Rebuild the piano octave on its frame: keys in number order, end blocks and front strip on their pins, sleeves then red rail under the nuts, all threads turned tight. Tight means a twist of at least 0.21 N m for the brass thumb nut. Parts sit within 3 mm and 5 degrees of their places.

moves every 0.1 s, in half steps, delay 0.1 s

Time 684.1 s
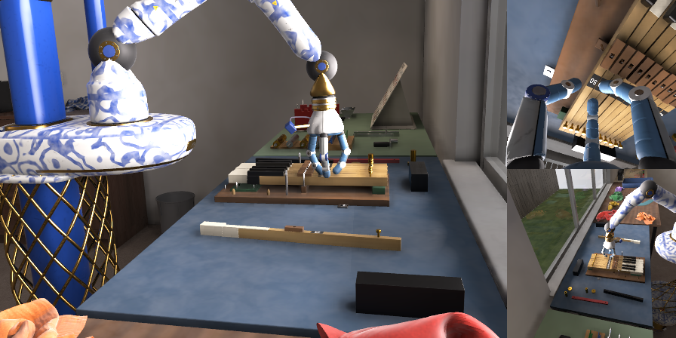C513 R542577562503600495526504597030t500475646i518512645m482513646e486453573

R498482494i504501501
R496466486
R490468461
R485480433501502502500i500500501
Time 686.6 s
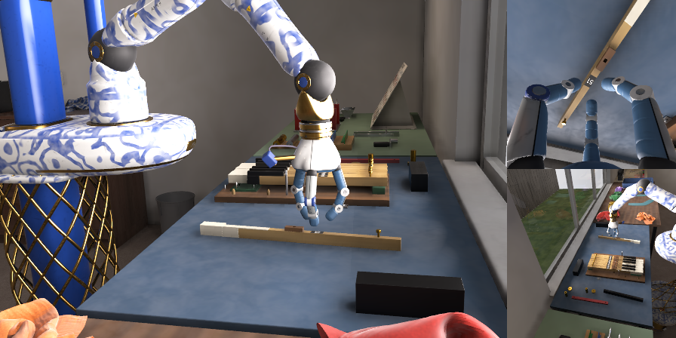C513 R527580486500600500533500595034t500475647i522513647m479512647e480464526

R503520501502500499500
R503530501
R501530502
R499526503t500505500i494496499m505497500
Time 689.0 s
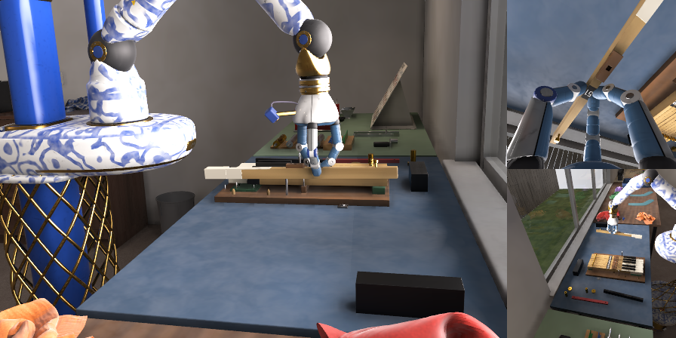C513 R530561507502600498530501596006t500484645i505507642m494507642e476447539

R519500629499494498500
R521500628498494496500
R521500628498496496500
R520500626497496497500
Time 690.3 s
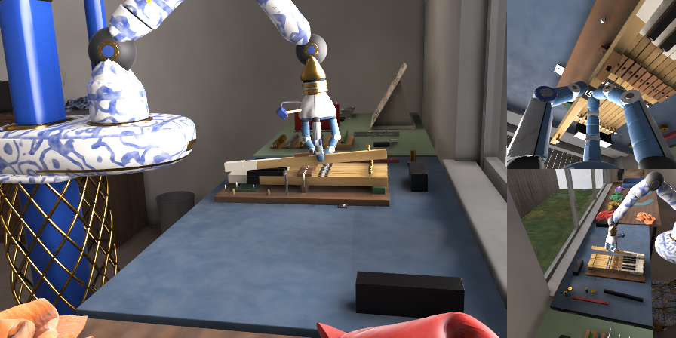C513 R537567560506600495522503597006t500484645i505507642m494507642e479444570

R499508498501500502500
R499514498503498501500e509512501
R499516498e510512502
R500516500e509510501
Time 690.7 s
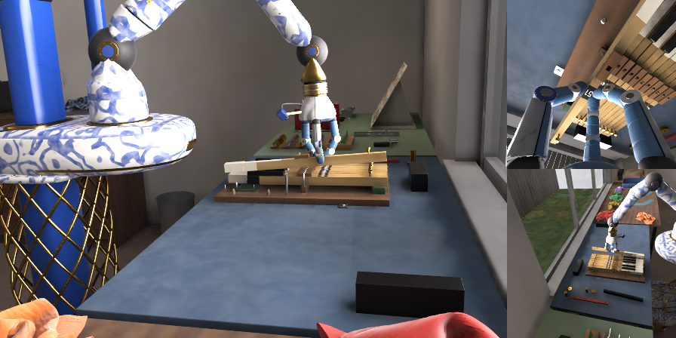C513 R537569559506600496522503598006t500484645i505507642m494507642e480445570

R500516500e510510498
R500514500
R499514498501502502500
R499516498
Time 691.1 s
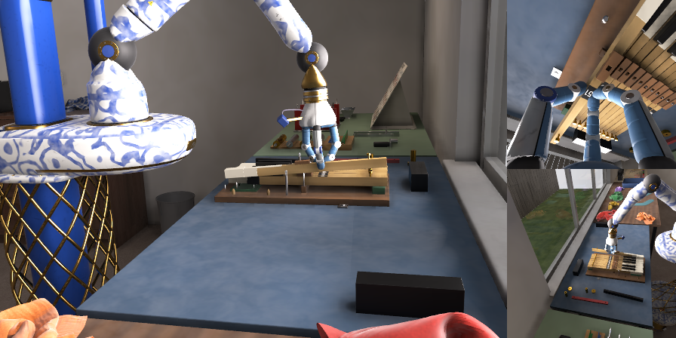C513 R538572559506600496521502598006t500484645i505507642m494507642e482447570

R502518499499502503500
R500516500500500504500
R500516500
R500514500502500504500
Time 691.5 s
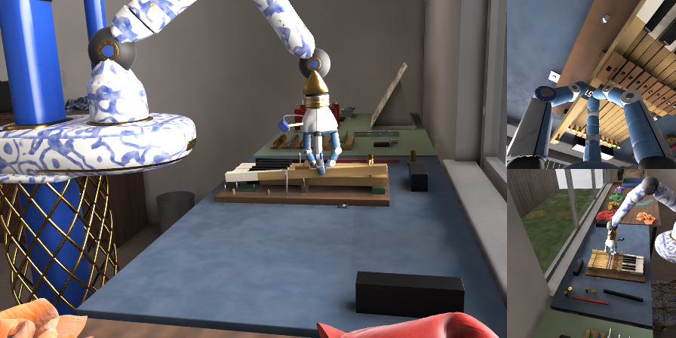C513 R538576559503600496522503597006t500484645i505507642m494507642e484450570

R500510500
R500504500
hold
hold
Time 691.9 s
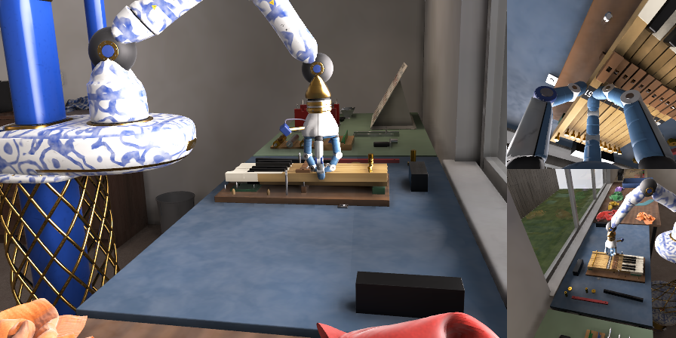C513 R538578559502600497522503597006t500484645i505507642m494507642e486452569

R500496500t500513494i488491492m512491492
Rt500501500i499500500m501500500
R500496500t500499500i501500500m499500500
R500496500t500499500i501501500m499501500
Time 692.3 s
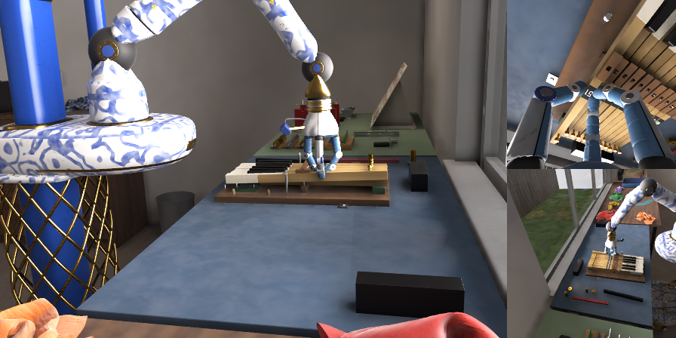C513 R538578559502600497522503597007t500483646i505507643m494507643e486452569

Rt500499499i501501499m499501499
Rt500498499i502501499m498501499
R500498500t500493499i509503501m492503501
Rt500493501i512503503m489503503
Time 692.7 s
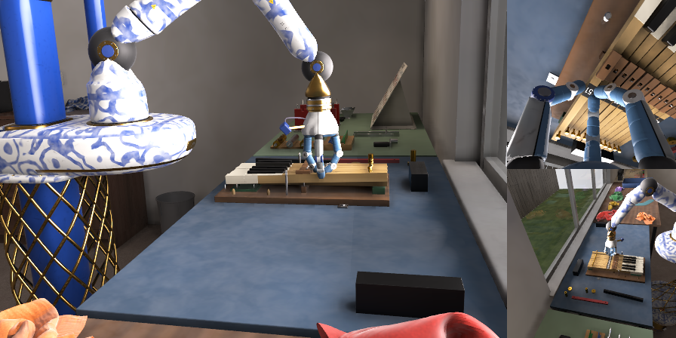C513 R538577559502600497522503597012t500481646i507509643m492509643e485452569

Rt500496501i511503503m490503503
Ri508502502m493502502
R500496500m496501501
R498480501i504501501m497501501
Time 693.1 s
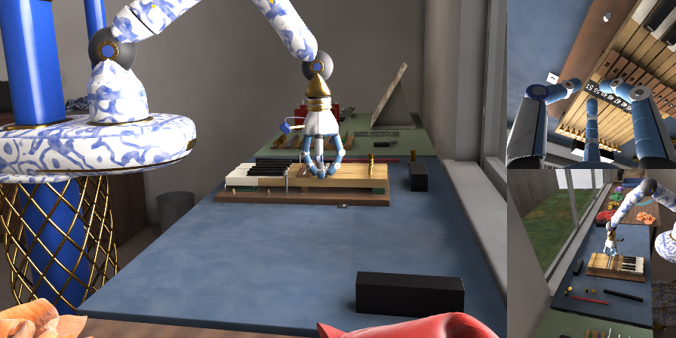C513 R538577559502600497522503597029t500475646i518512645m481512645e485452569

R500462504
R503456523500502500500i501500501
R508462544
R514478576500502500500
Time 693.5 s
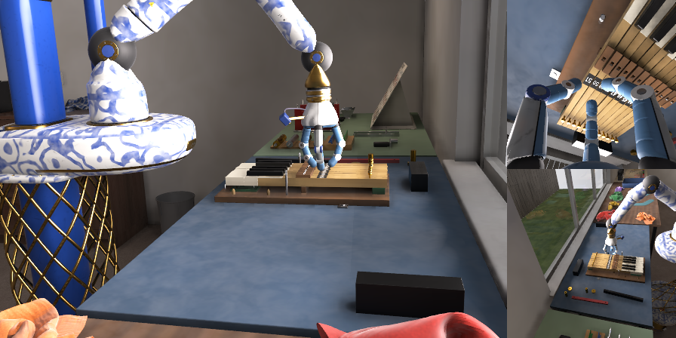C513 R538571561502600497523503597033t500475646i522513646m479513646e483448570

R519492603503504501500
R521500617503506501500
R520500622
R520500622502504499500
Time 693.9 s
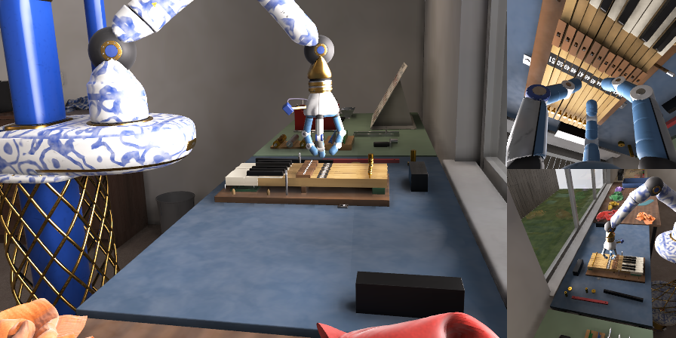C513 R541568580501600498526502597033t500475646i522512647m479513646e482449580

R520500622503506501500e501530565
R520500622503506501500e501536565
R520500622502504499500e501540560
R522500621502504499500e502544556
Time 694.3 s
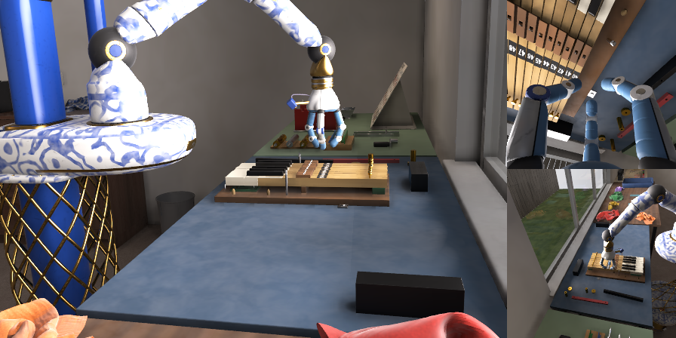C513 R545568606500600498529502596033t500475646i522512647m479513646e482455594

R521500619502504499500e504552552
R517504610502504499500e504554546
R515510593504504498500e505556539
R511526563
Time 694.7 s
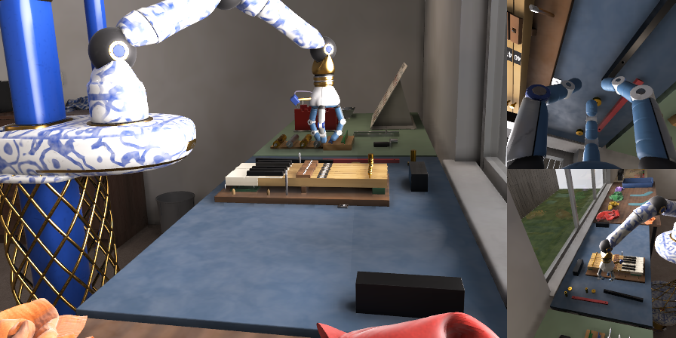C513 R549568631500600499532501595033t500475646i522512647m479513646e483466605

R507544532
R503550512
R502544504
R500526500500500500500
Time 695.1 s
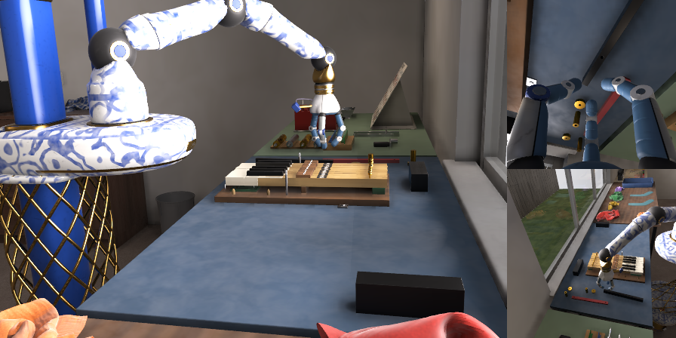C513 R550576640500600500533500594033t500475646i522512647m479513646e485476610

hold
hold
hold
hold
R499514498
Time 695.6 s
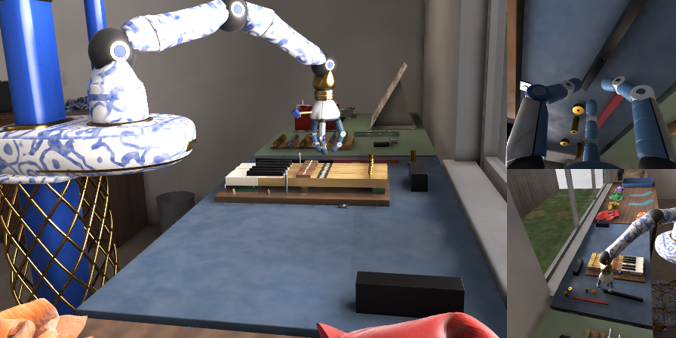C513 R551579640500600500533500594033t500475646i522512647m479513646e485478610

R499528498503500501500
R500534500
R502530499t500502500i497498500m502499500
R500526500t500508500i492496500m507496500
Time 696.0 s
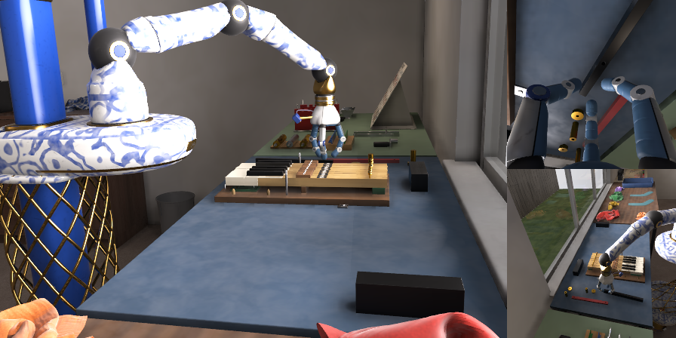C513 R550584640499600501533500594033t500475646i522512647m479513646e486481610

R500520500t500511500i489494500m510494500
Rt500508500i496497500m507495500
R500502500t500506497i491494495m508495496
Rt500515491i481488486m518489487
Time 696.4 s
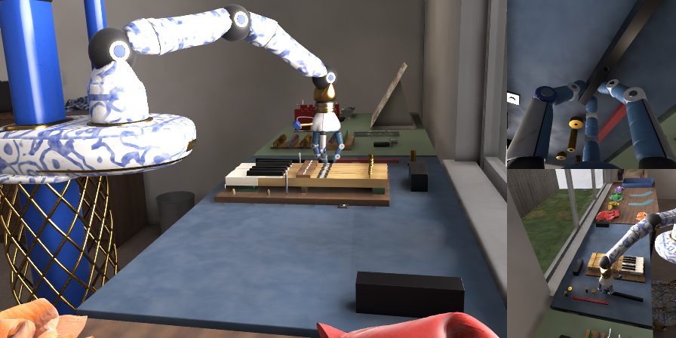C513 R551588640499600501533499594017t500483647i514509647m486509647e487485610

Rt500524484i471482476m527483477
Rt500525484i476483480m523484481
Rt500526484i481482484m521484482
Rt500524485i478483481
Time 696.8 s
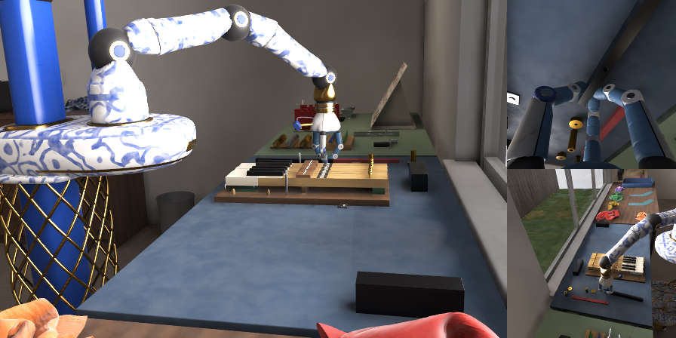C513 R551588640499600501533499594007t500484645i505508642m494508642e487485610

hold
R500496500
R500482500
R499464498
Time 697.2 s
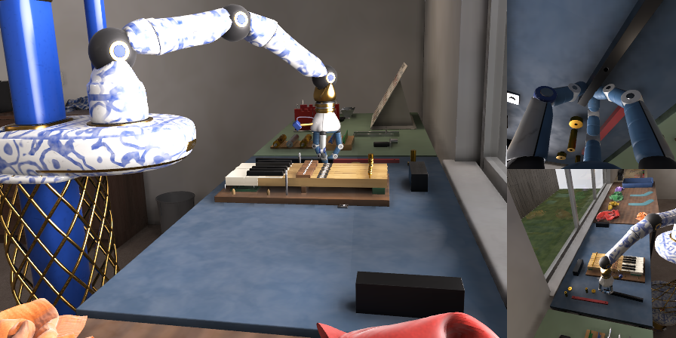C513 R551588640500600501533499594006t500485645i505508642m494508642e487485610

R499434498
R500408494498496501500
R499398477498488501500
R496406454498476501500
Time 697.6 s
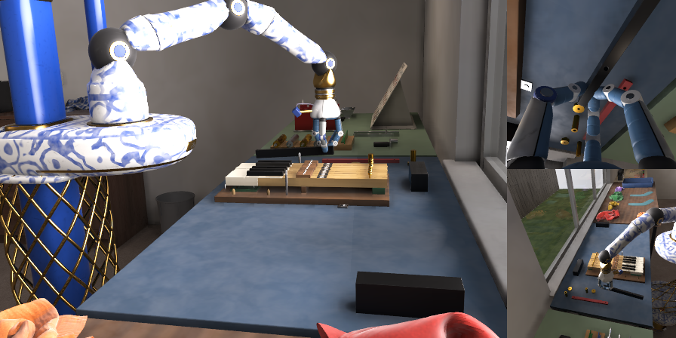C513 R551575639500600501532499595006t500485645i505508642m494508642e485475609

R493434425496460502500
R485466402494444502500e491436452
R462490403494432502500e485434454
R433498422495426504500e474430459
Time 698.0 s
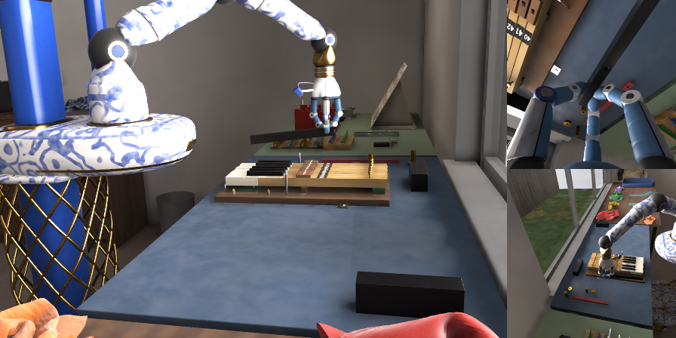C513 R549561625500600499505501600006t500485645i505508642m494508642e482460600

R405498453493424505500
R385498479493426505500
R374500498493428505500
R369500507493432505500
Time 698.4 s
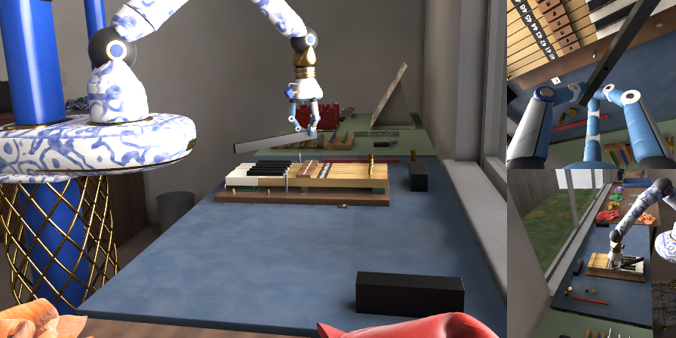C513 R531561614501600495453504588006t500485645i505508642m494508642e474444593

R370500511494434507500
R371500513494434507500
R381506511494438507500
R394514510494446507500
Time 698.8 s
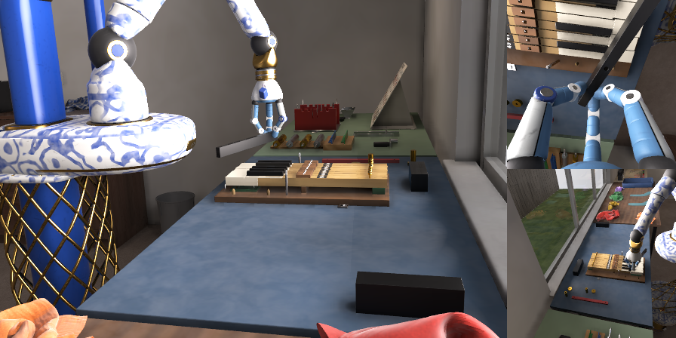C513 R504561615501600492417506555006t500485645i505508642m494508642e463434592

R421530507496460506500
R448542504498472505500
R470548502500484504500e513524531
R486544502e515526531
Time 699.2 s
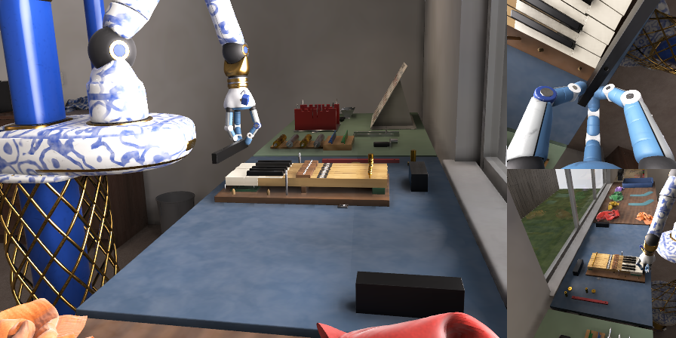C513 R487567616501599489404504526006t500485645i505508642m494508642e459432596

R496526500
R500508500500500500500
hold
hold
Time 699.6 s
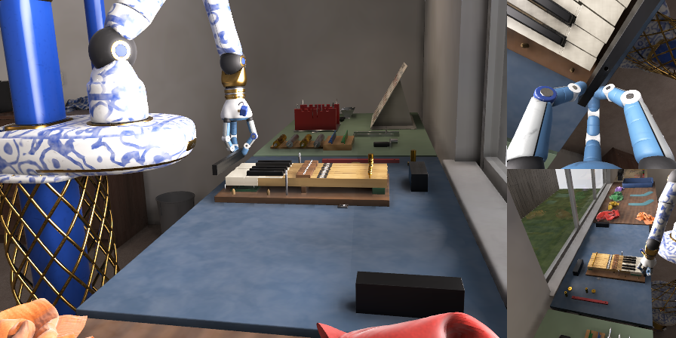C513 R485573616500599490403503524006t500485645i505508642m494508642e461436600

R499510498501498502500
R501520497504498505500
R502526499
R500526500
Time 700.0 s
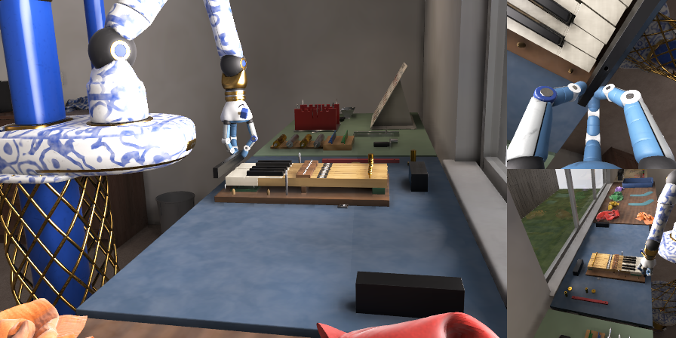C513 R485575616499600491403501523006t500485645i505508642m494508642e463437600

R498516501
R500506500
hold
hold
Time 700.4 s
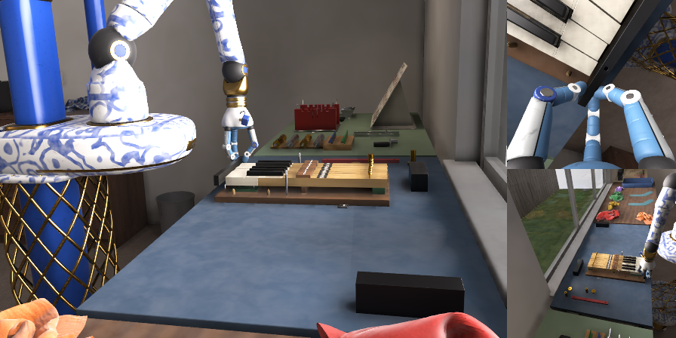C513 R485579616498600492403500523006t500485645i505508642m494508642e465440601

R500504500
R500508500
R500512500
R499512498
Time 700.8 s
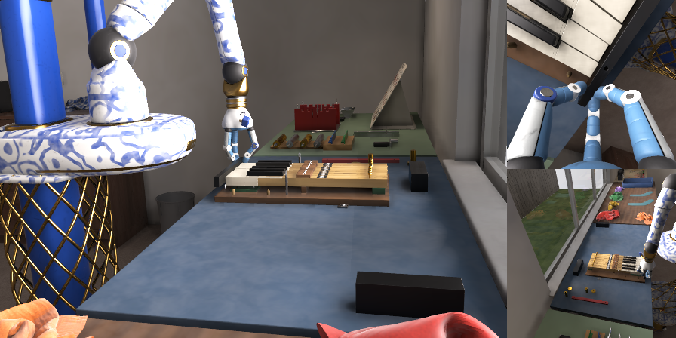C513 R485580616498600492403500523006t500485645i505508642m494508642e466441601

R499512498
R500512500500498500500
R500512500
R499512498
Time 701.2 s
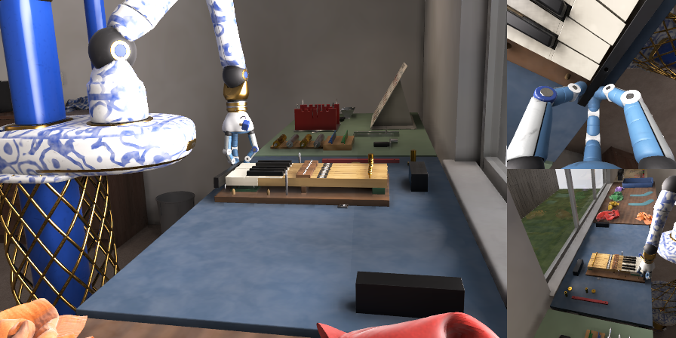C513 R485583616498600492403500522006t500485645i504508642m494508642e467443603

R499508498
hold
Rt500524486
hold
R499500498
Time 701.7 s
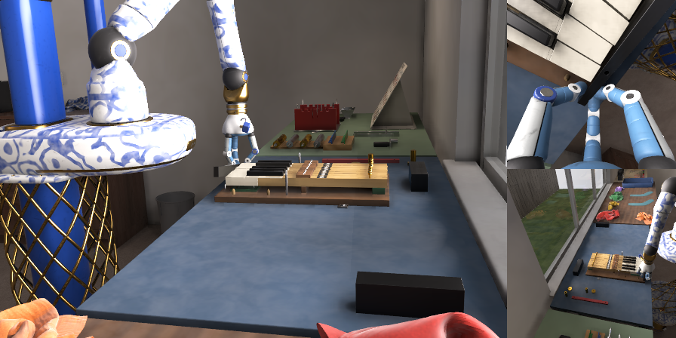C513 R485584616499600492402500522006t500485645i504508642m494508642e468444604

R499488498
R499474498
R499462498
R500458500
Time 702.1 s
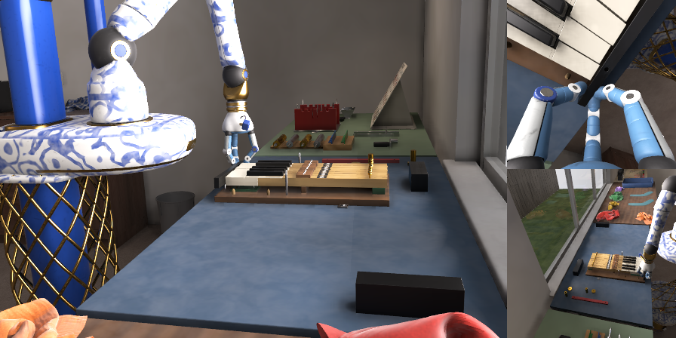C513 R485581616498600492402500522006t500485645i504508642m494508642e467442602

R500464500504500500500
R501474497508500499500
R501486497514500498500
R499494498520500496500
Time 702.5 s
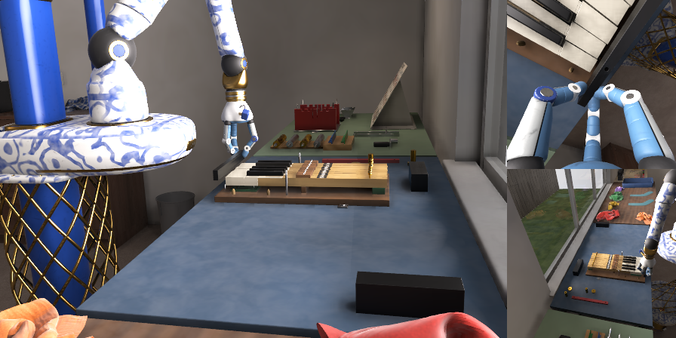C513 R485574616499600495402500522006t500485645i504508642m494508642e464436596

R498500496520500496500
R498500496518500497500
R499500498512500497500
hold
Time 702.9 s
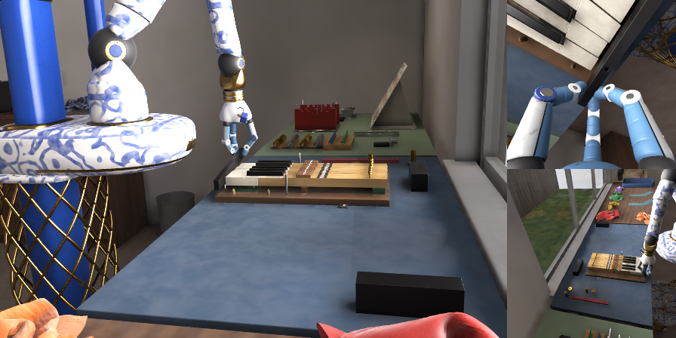C513 R485573616502600508402500522006t500485645i504508642m494508642e466435588

hold
R502494499494500502500
R501488497489502505500
R501490497483502505500
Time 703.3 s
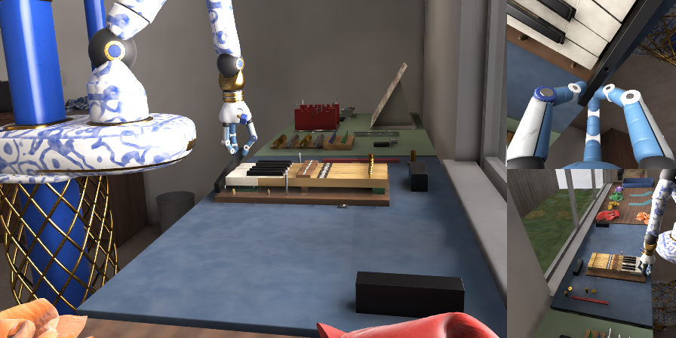C513 R485573615502600509402500522006t500485645i504508642m494508642e466434587

R500496496481502506500
R501498497486500504500
hold
hold
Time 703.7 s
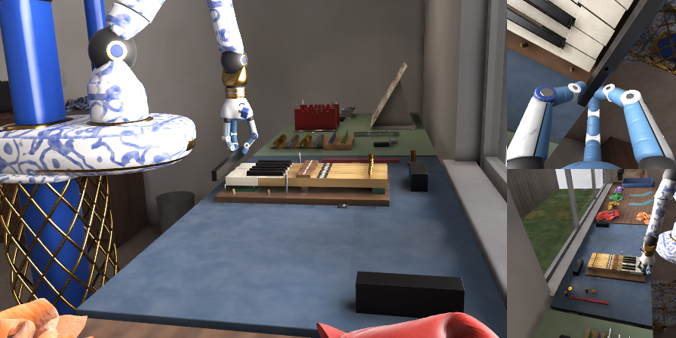C513 R485572614499600498403499523006t500485645i504508642m494508642e464434592

R500500500
R500502500
R500510500498500501500
R500520500497498503500
